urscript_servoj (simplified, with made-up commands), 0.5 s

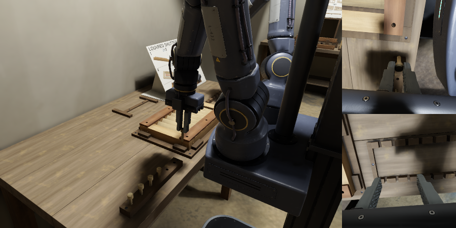R joints -21 11 -53 119 -12 44 -23, 324 -378 964, 0 0 -100, 0 -100 0, 60. L joints 2 9 23 144 -36 42 -39, 245 162 945, 0 1 -100, -100 0 0, 13. Torso joints 540. Base. Camera -97 773 1338, 48 -76 -44, -84 -55 2
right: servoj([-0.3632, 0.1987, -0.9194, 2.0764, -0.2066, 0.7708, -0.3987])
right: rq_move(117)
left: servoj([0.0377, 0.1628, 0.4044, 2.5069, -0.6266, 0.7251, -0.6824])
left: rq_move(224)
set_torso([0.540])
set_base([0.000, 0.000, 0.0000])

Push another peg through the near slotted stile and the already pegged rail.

right: servoj([-0.3632, 0.1967, -0.9197, 2.0777, -0.2069, 0.7700, -0.3993])
left: servoj([-0.3647, 0.5112, 0.4785, 2.2977, -0.6880, 0.7874, -0.1630])
left: rq_move(255)
set_base([0.000, 0.000, 0.0001])
